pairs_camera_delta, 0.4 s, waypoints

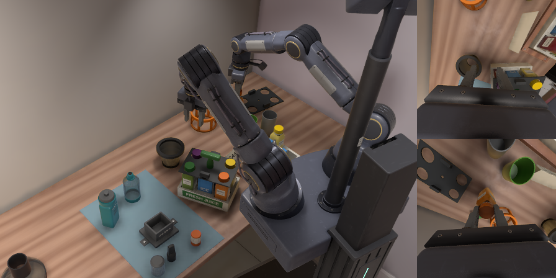R 119 -191 1930, -3 73 68, -23 66 -72, 33. L -52 -68 1722, -3 73 69, 88 34 -32, 46. Base. Camera 2092, 4 -73 -68

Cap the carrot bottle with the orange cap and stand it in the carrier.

R: position x=+7 y=-62 z=-67 rotation rx=+0.9 ry=-17.7 rz=-16.6 grip=-5 | L: position x=+0 y=+0 z=-1 rotation rx=+0.0 ry=+0.0 rz=+0.0 | base forward=+0 left=+0 turn_left=+0.0
